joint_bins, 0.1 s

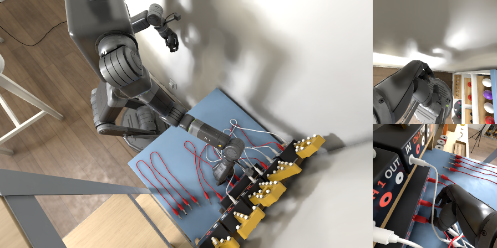R joints 21 7 49 79 -40 -89 119, 309 -614 17, 34 -29 -90, -91 -33 -24, 7, tips 17 31 106, 18 63 108, 6 43 74, -10 40 66, -22 40 59. L joints -16 12 -18 141 5 -100 89, 261 114 110, 3 -64 -77, -54 -66 53, 8, tips 18 -31 106, 18 -63 108, 7 -44 74, -10 -41 66, -21 -39 60. Torso joints 362. Base. Camera 77 -608 940, 13 33 -94, 95 -30 3

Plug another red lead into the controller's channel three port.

128 128 128 128 128 128 128 18 128 128 128 128 128 128 128 128 128 128 128 128 128 128 128 128 128 128 128 128 128 128 21 128 128 128 128 128 128 128 128 128 128 128 128 128 128 128 128 128 128 128
